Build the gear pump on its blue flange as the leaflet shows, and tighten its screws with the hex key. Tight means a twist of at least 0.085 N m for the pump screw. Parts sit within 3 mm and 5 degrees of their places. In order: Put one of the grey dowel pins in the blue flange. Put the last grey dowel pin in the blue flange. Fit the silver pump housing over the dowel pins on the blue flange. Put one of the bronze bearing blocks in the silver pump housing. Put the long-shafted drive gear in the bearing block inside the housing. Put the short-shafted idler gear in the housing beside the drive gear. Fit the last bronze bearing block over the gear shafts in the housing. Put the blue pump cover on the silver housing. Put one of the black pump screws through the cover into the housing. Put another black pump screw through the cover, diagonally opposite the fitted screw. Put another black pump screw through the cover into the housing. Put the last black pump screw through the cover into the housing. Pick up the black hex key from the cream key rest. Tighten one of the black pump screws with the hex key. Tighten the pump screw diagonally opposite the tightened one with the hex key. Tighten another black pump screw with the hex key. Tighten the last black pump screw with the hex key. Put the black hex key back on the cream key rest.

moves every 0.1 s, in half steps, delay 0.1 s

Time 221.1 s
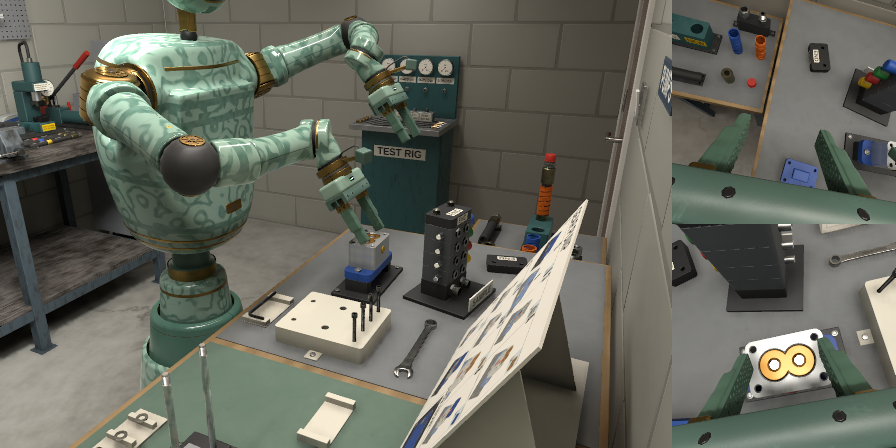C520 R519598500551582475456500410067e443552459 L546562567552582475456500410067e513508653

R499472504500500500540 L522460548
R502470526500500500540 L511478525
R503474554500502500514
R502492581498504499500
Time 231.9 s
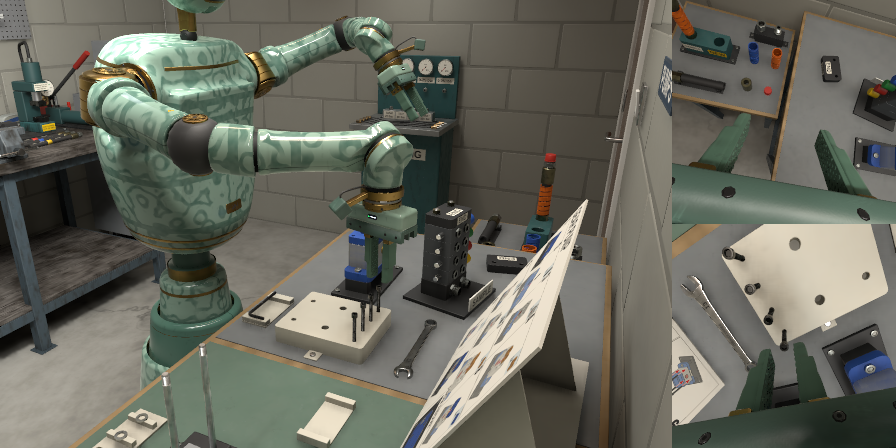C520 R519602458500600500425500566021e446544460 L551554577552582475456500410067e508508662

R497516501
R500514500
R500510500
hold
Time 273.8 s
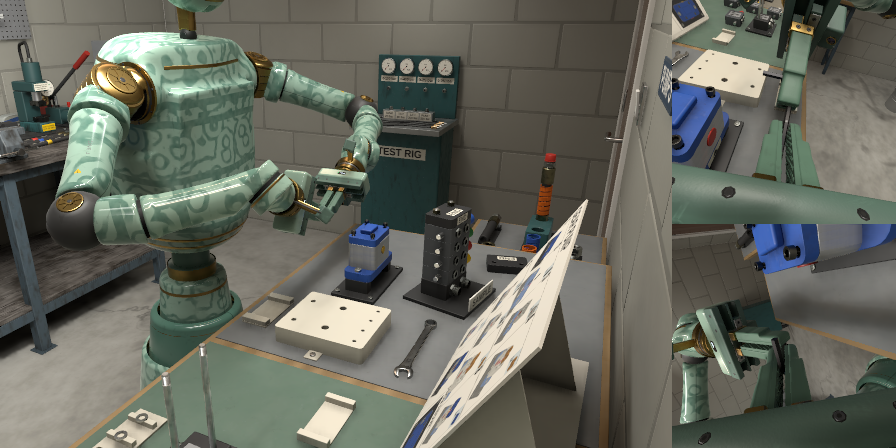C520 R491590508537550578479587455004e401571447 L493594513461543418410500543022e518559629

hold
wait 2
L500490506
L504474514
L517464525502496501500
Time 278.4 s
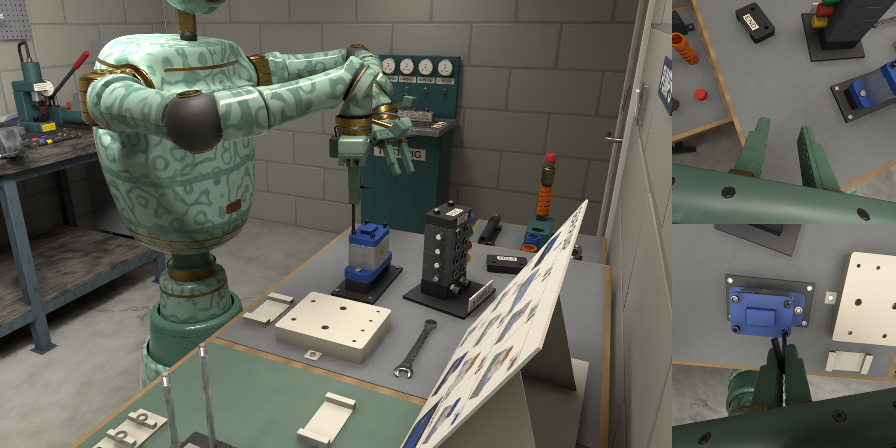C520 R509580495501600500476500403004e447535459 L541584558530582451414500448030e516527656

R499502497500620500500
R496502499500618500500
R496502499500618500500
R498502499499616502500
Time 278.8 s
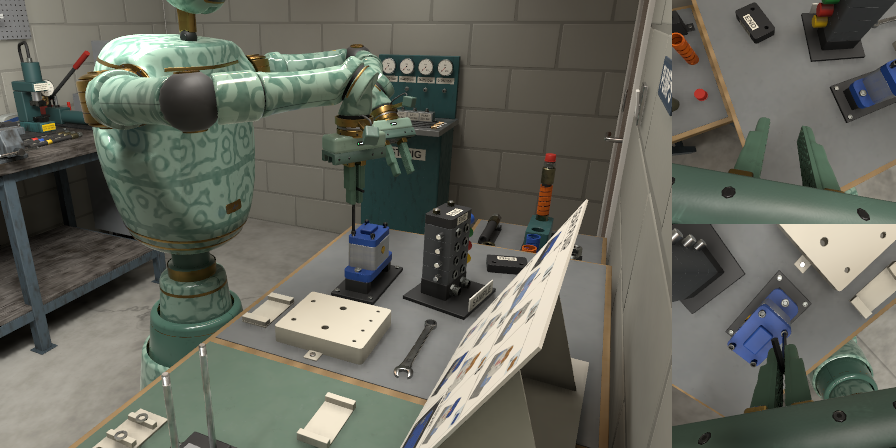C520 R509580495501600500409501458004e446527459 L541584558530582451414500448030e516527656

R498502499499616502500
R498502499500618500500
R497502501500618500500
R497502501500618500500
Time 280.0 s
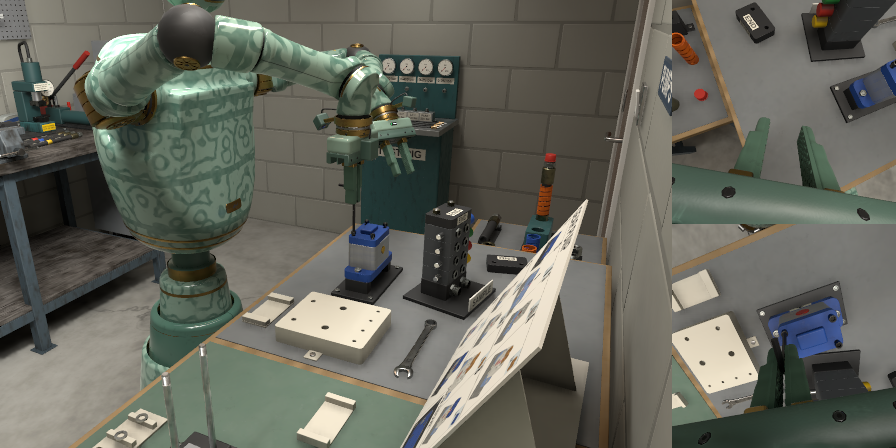C520 R508580496500600499571500571004e446504466 L541584558530582451414500448030e516526656

R500498500500562500500
R500492500501512498500e496506492
R498488499501480498500e495508490
R498488499500462500500e497512490
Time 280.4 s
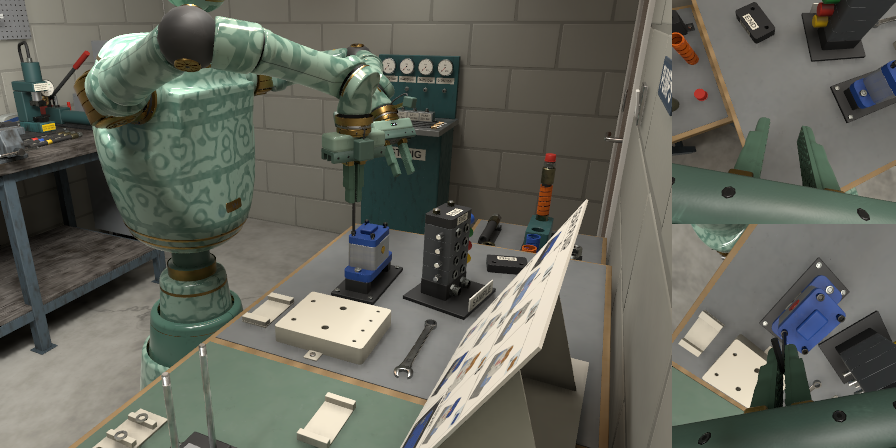C520 R508579496500600500586500552004e446505466 L541584558530582451414500448030e516526656

R498492499500432500500
R499496497500402500500
R499498497500390500500
R499498497500390500500
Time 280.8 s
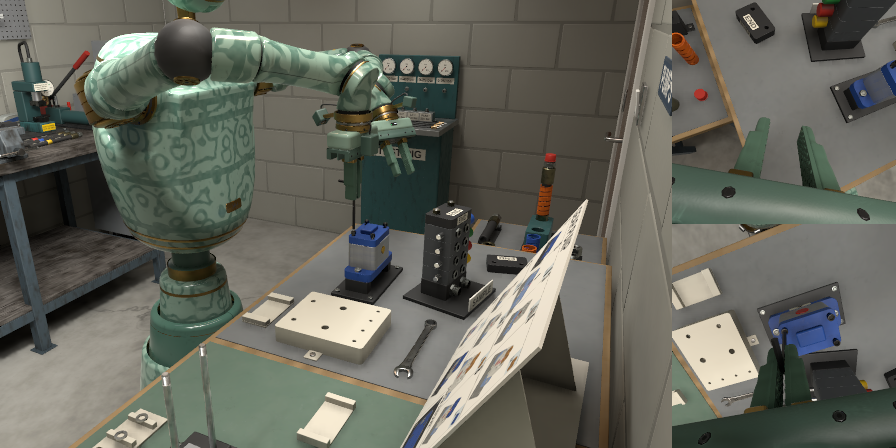C520 R508578495500600500534500594004e445512462 L541584558530582451414500448030e516526656

R499500497498386499500
R499500497498388499500
R499500497500388500500
R499500497500388500500
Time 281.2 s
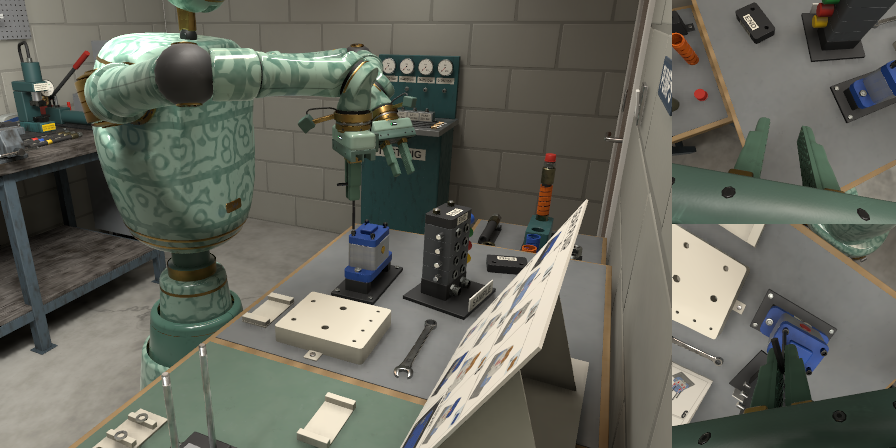C520 R508578494500600500451500587004e445520459 L541584558530582451414500448030e516526656

R499500497498388499500
R501498498498388499500
R501498498499386502500
R501500498499386502500
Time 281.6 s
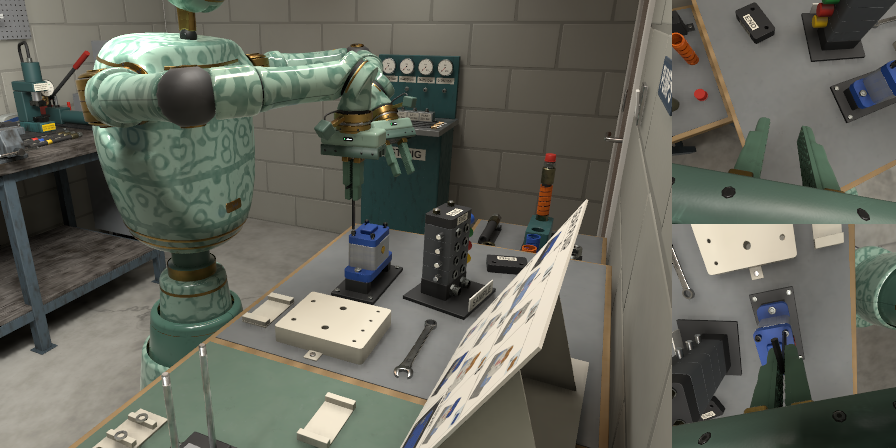C520 R508577494500600500405500531004e445525458 L541584558530582451414500448030e516526656

R500500500500386500500
R500498500501388498500
R500498500500388500500
R500500500500386500500e503522503
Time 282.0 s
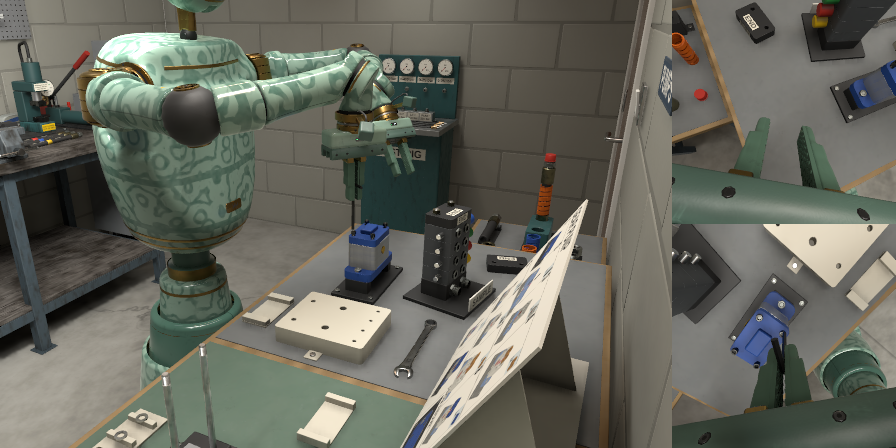C520 R509577494500600500414500448004e446533459 L541584558530582451414500448030e516526656

R501500503500386500500
R499498502500386500500
R499498502501386498500
R497500501501388498500
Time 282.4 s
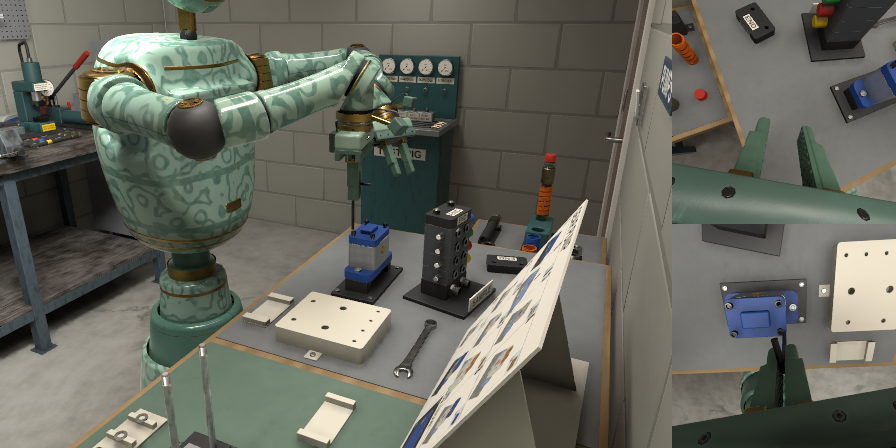C520 R509577494500600500483500401004e447538460 L541584558530582451414500448030e516526656

R497500501498388499500
R497498501498388499500
R497498501500386500500
R498500499500396500500
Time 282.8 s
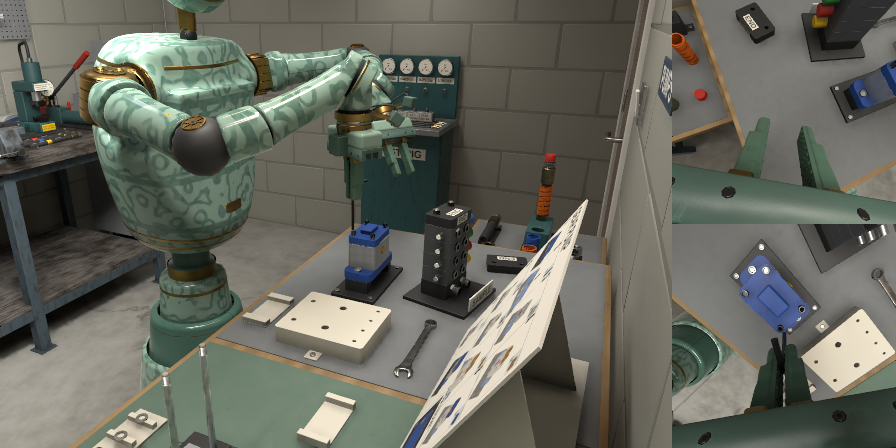C520 R509577494501600500564499423004e448545462 L541584558530582451414500448030e516526656

R498500499500436500500
R499500502500478500500
hold
R498500499499500502500
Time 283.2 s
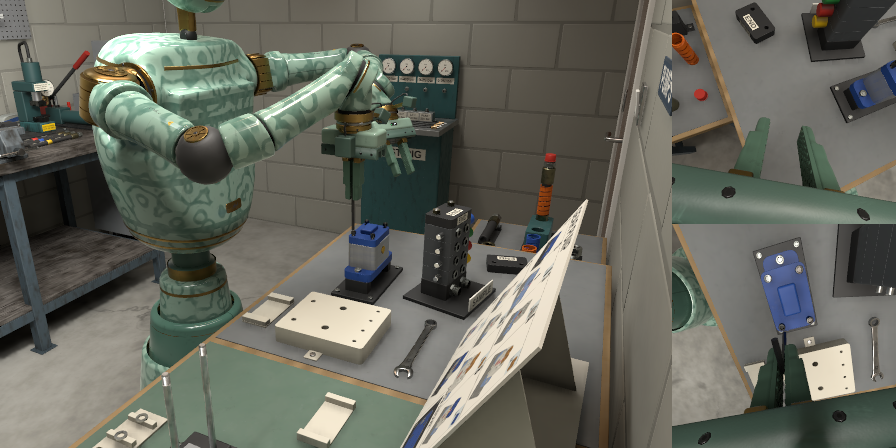C520 R509577494501600500589500454004e448549463 L541584558530582451414500448030e516526656

R498498499
hold
R499500502
R500502506501496498500
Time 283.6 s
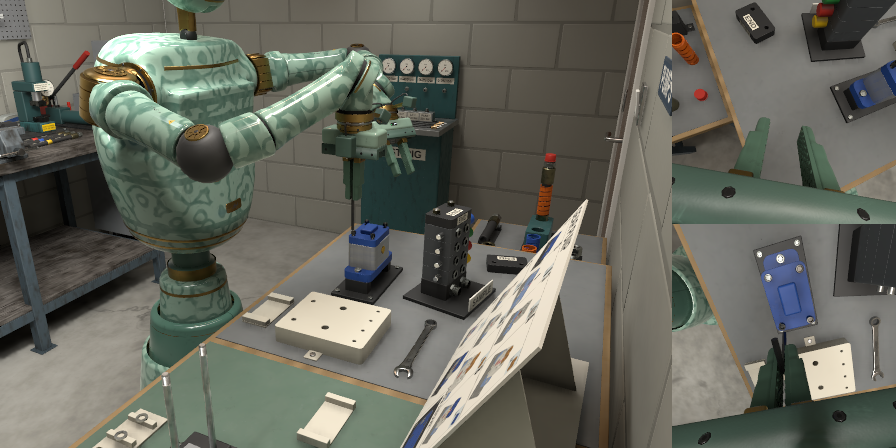C520 R509577494500600500589500454004e449548463 L541584558530582451414500448030e516526656

R501504511501494498500
R499506508500496500500
R499506504
R500506500
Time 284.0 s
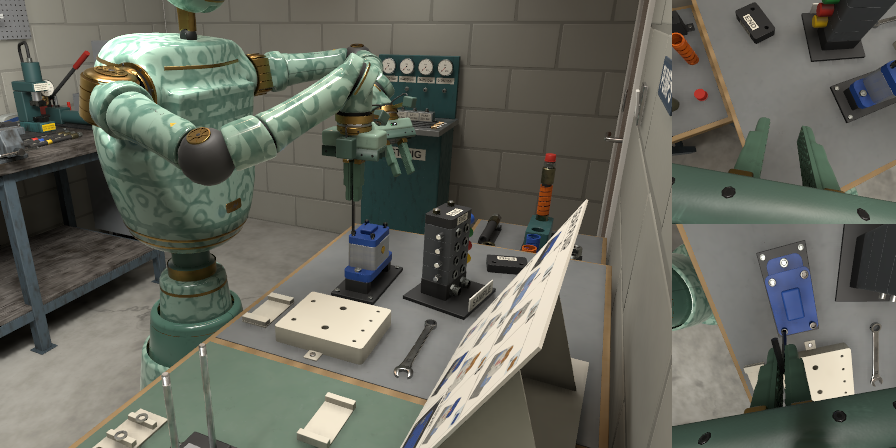C520 R509578495500600500590500456004e449550464 L541584558530582451414500448030e516526656

R500504500
R500506500
R500508500500508500500
R500508500500550500500
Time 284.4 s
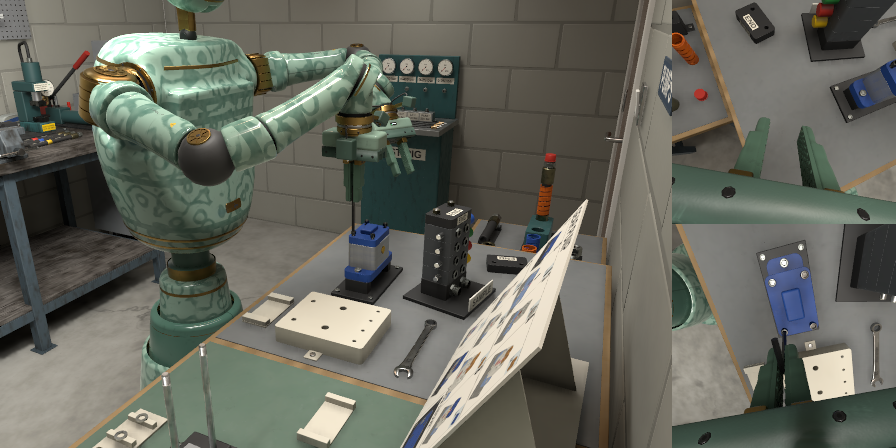C520 R509579495500600500590500456004e449550464 L541584558530582451414500448030e516526656

R500508500500594500500
R499504497500614500500
R499502497500618500500
R499502496499620502500
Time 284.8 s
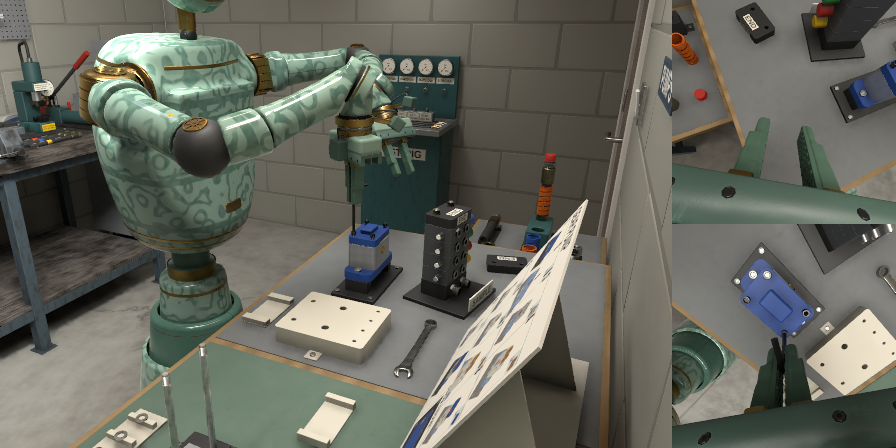C520 R509580495501600500542500409004e448546462 L541584558530582451414500448030e516526656

R499502496501620503500
R499502497499620502500
R497500497499618502500
R497500497500618500500
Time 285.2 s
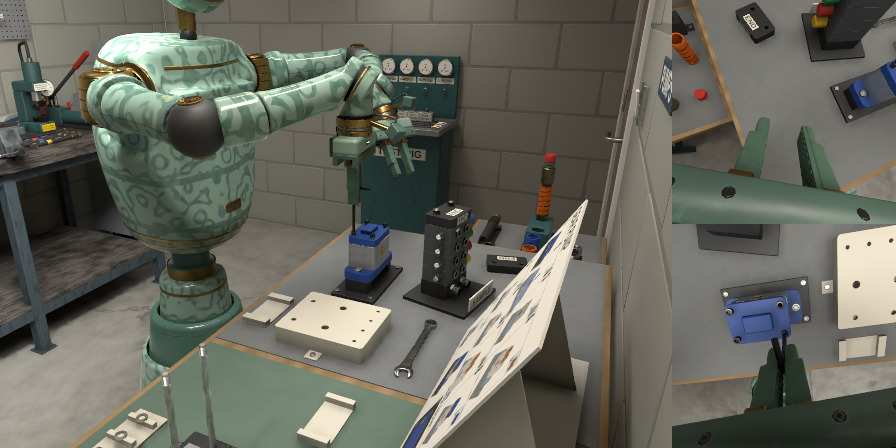C520 R509580495501600500454501411004e447537460 L541584558530582451414500448030e516526656

R496500499500618500500
R496500499499616502500
R496500499499618502500
R498500499499618502500
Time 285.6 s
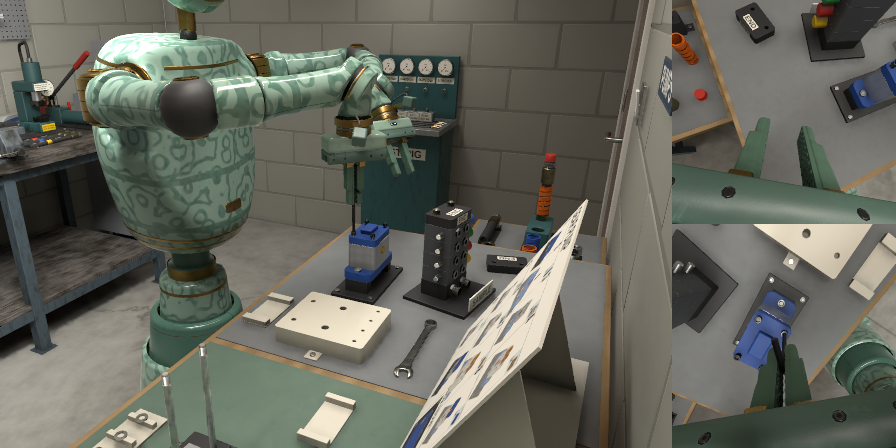C520 R509580495501600500402501480004e446530458 L541584558530582451414500448030e516526656

R498500499500616500500
R498500499500616500500
R498500499500620500500
R497500501500618500500
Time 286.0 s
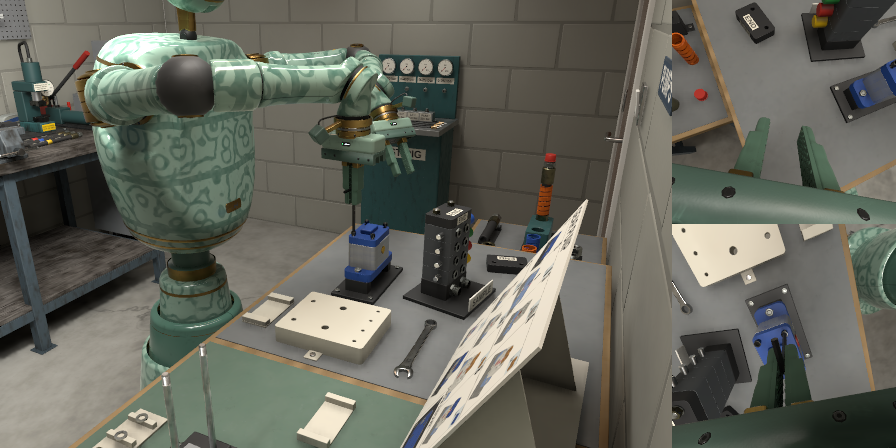C520 R508580495501600500423500563004e445522459 L541584558530582451414500448030e516526656

R497500501500618500500
R499500502500616500500
R499500502500618500500
R499500502500618500500
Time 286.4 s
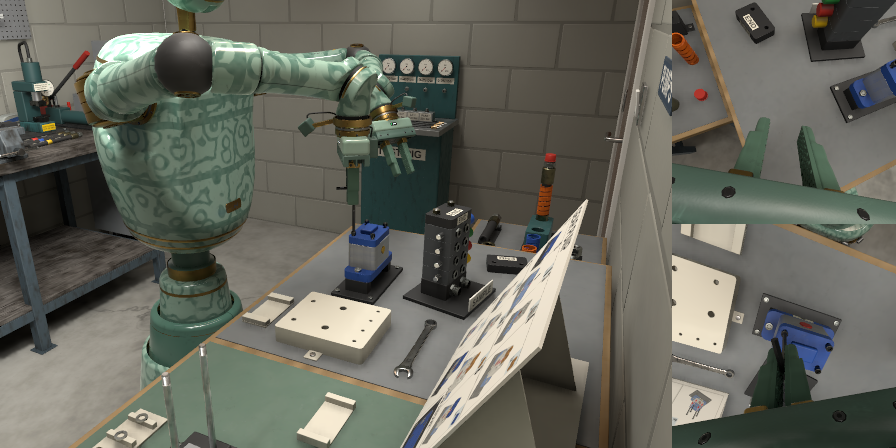C520 R508580495501600500501500600004e445514461 L541584558530582451414500448030e516526656

R500500500500618500500
R502500501500618500500
R502500501500608500500
R500496500500562500500
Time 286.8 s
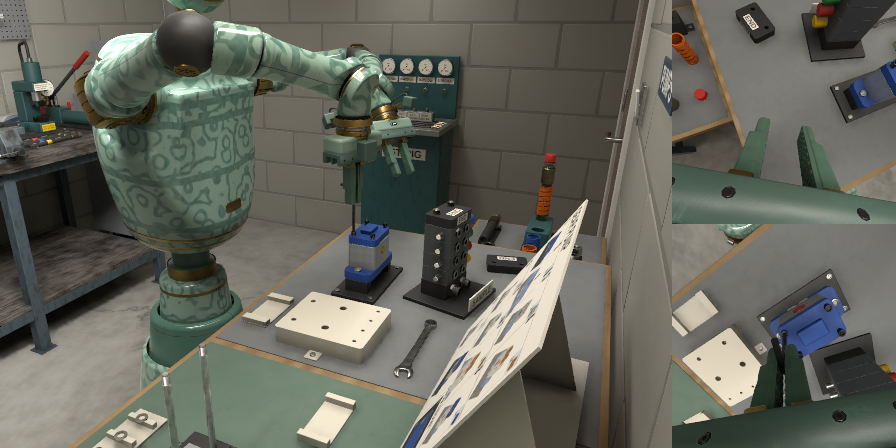C520 R508580496500600500578500562004e445507465 L541584558530582451414500448030e516526656

R500492500500512500500
R498486499498480499500
R498486499498462499500
R498492499500432500500
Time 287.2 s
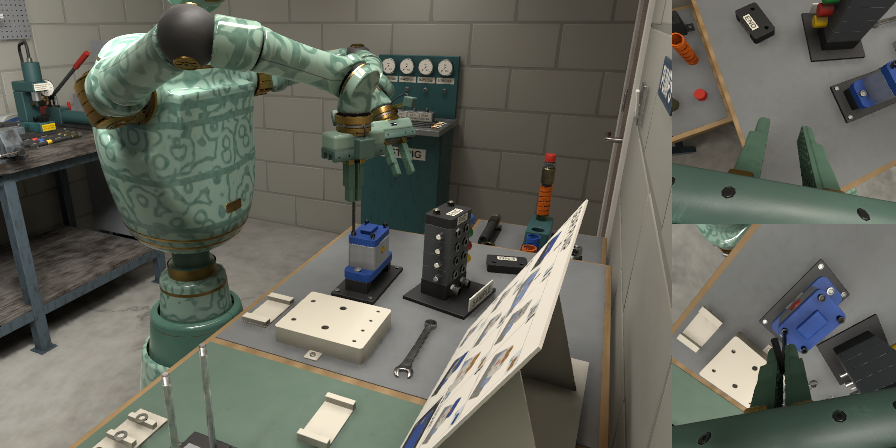C520 R508578495500600500582500557004e445504466 L541584557530582451414500448030e516526656

R499498497500402500500
R499500496500390500500
R497498497500388500500
R497498497498386499500
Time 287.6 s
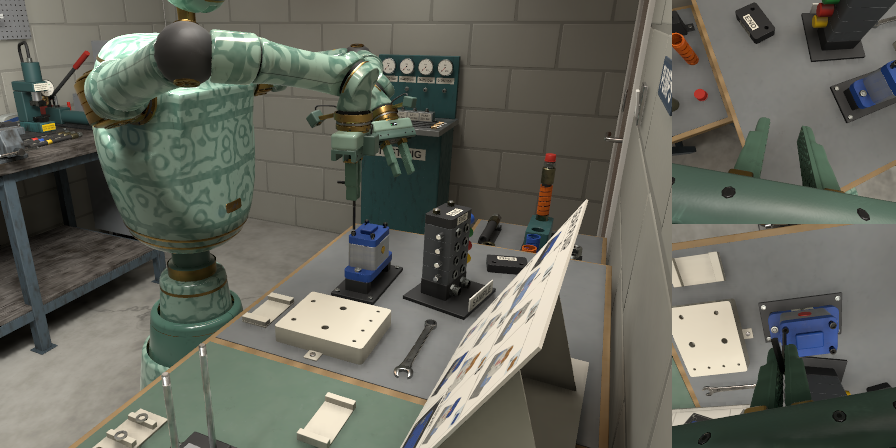C520 R508578495500600500523500597004e445510462 L541584557530582451414500448030e516526656

R499500497498388499500
R501500498500390500500
R501500498500388500500
R499500497498388499500
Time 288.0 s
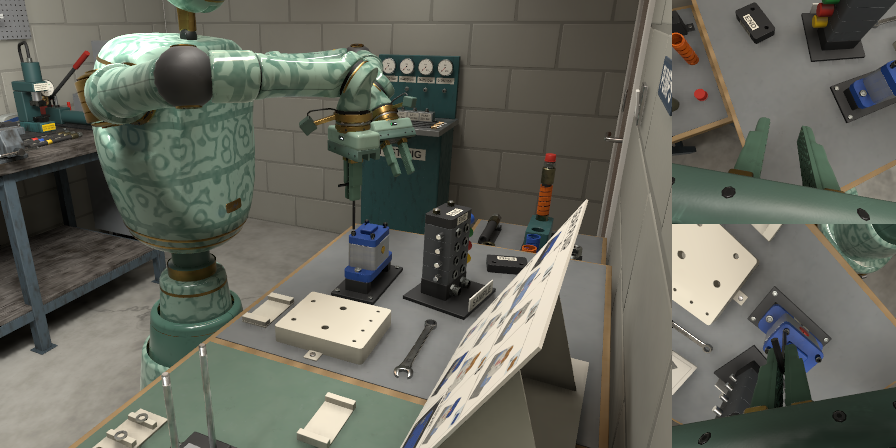C520 R508578494501600500442500582004e445518459 L541584558530582451414500448030e516526656

R499500497498386499500
R501498498500386500500
R501498498500388500500
R500500500498388499500
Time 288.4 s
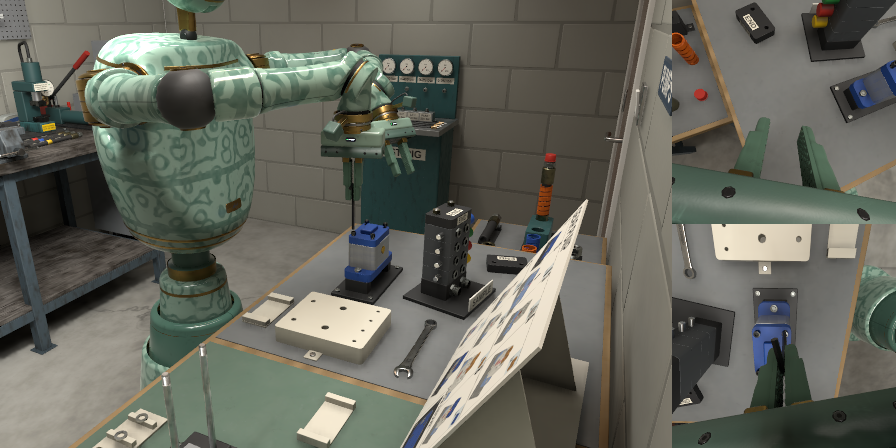C520 R508577494501600500400501510004e445526458 L541584558530582451414500448030e516526656

R500500500498388499500
R502500501498386499500
R502500501500386500500
R499498502500388500500
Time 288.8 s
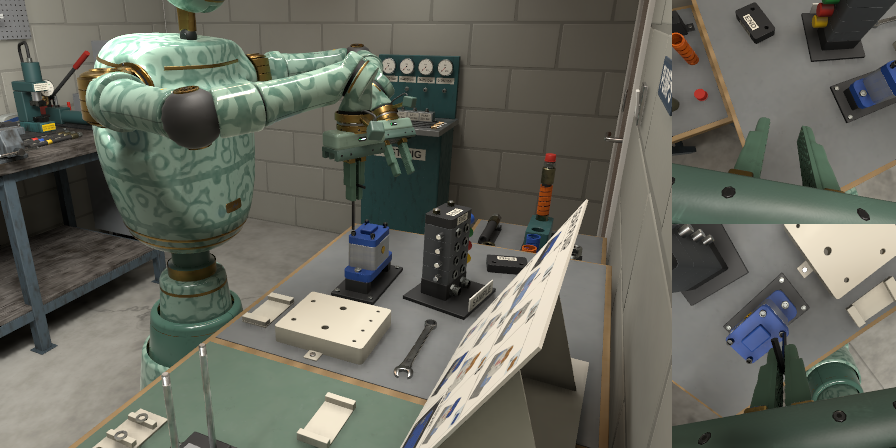C520 R509578493501600500434501424004e446535459 L541584558530582451414500448030e516526656

R497498501500386500500
R497498501498386499500
R499500502498386499500
R499500502500388500500
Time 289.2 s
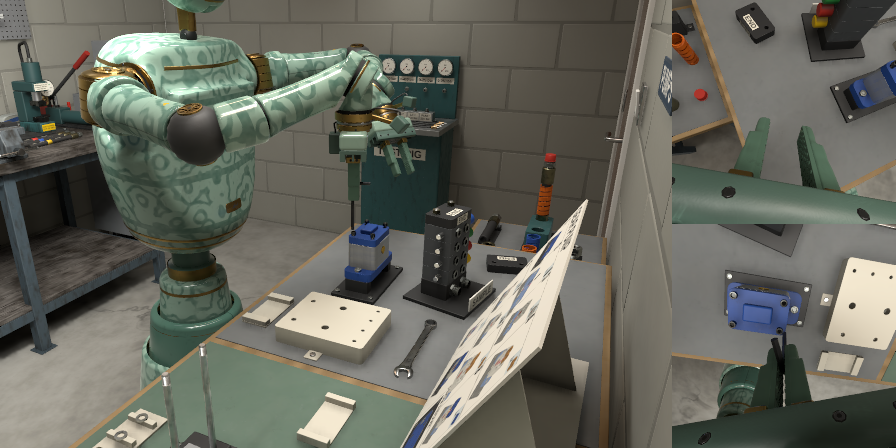C520 R509577494501600500515500401004e447542461 L541584558530582451414500448030e516526656

R498500499500388500500
R496498501500388500500e502520507
R496498501500396500500
R497498501500434500500
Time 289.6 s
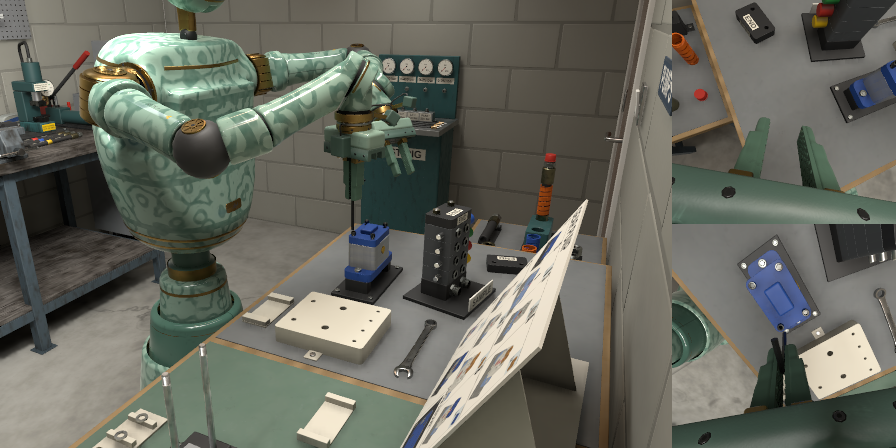C520 R508577494500600500583500444004e448547462 L541584558530582451414500448030e516526656

hold
R500500500
R500500500500500500500
hold
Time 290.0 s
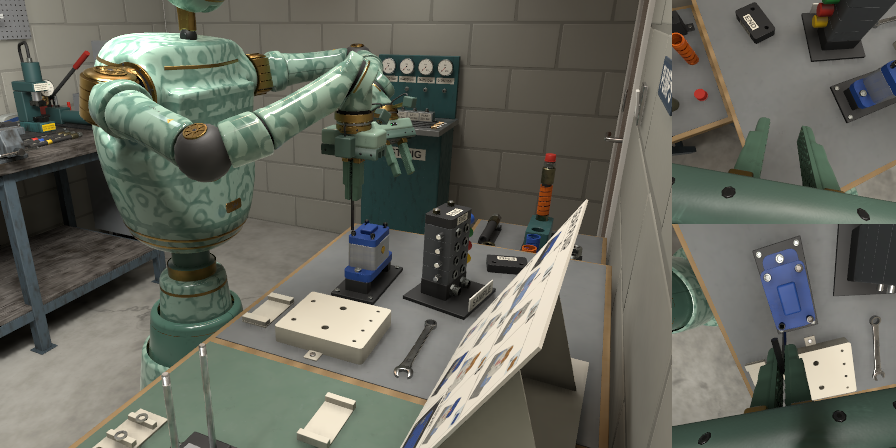C520 R509577494500600500588500453004e448548463 L541584558530582451414500448030e516526656

hold
R502502507500498500500
R504506514500496500500
R502508511
R499506504
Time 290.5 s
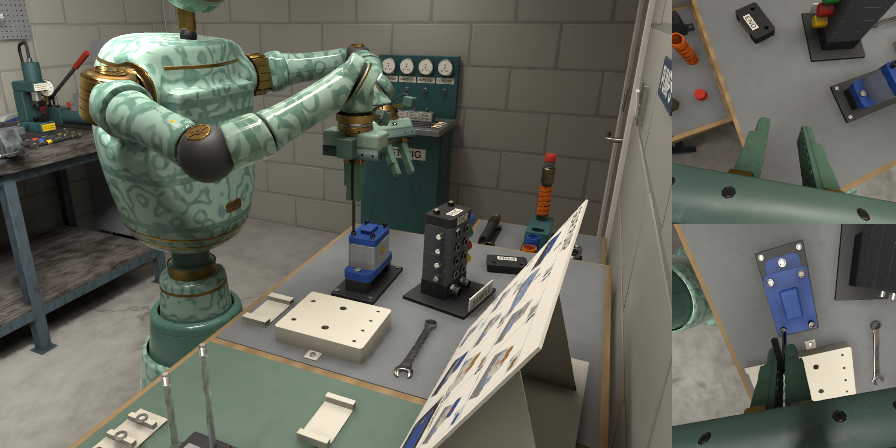C520 R509579496500600500589500455004e449549464 L541584558530582451414500448030e516526656

R498506499
R498506499
R500504500
R500502500500508500500
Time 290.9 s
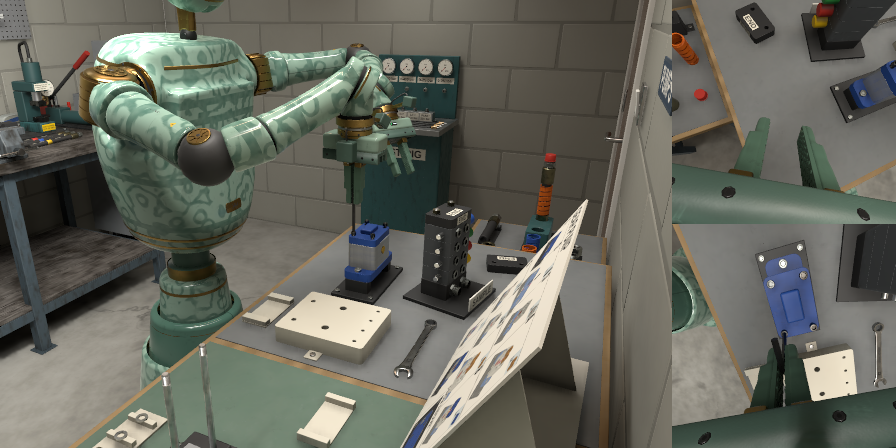C520 R509580496500600501589500455004e449550464 L541584558530582451414500448030e516526656

R500502500500550500500
R501502498500594500500
R501502498500614500500
R501502498500618500500
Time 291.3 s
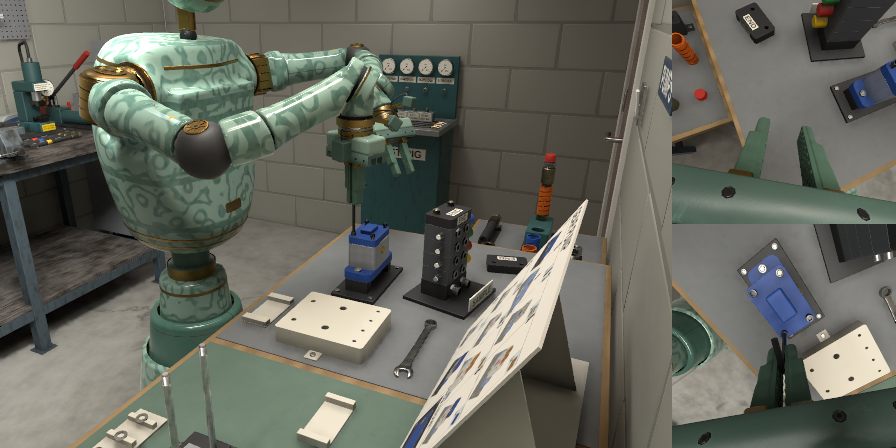C520 R509580495500600501559501419004e448547463 L541584558530582451414500448030e516526656

R499502497500618500500
R499502497500618500500e498474493
R499502497499618502500
R499502497499618502500
